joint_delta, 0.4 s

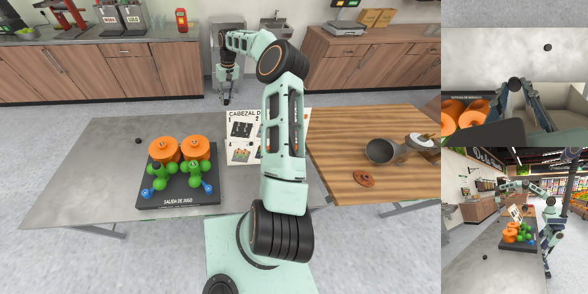R joints 16 54 37 55 -30 79 3, 675 4 189, 0 0 -100, 20 -98 0, 33. Torso joints 373. Base. Camera -6 125 671, 60 -8 -80, -13 -99 0

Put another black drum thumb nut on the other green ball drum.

R462482580504457550270467
